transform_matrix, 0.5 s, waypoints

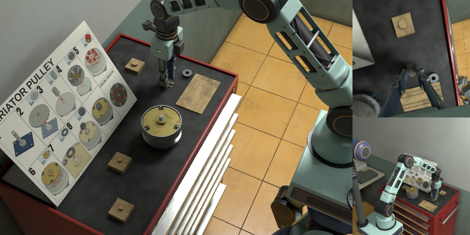R 575 -67 31, 0 1 -100, 0 -100 -1, 28. Base. Camera 89 809 1085, 29 -55 -78, -89 -46 0
matrix: 1.000 -0.002 0.002 0.575 -0.002 -1.000 0.006 -0.067 0.002 -0.006 -1.000 0.031; gripper: 0.028
base: 0.000 0.000 0.000

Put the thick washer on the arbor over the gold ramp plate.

matrix: 1.000 -0.002 0.003 0.570 -0.002 -1.000 0.006 -0.054 0.003 -0.006 -1.000 0.065; gripper: 0.018
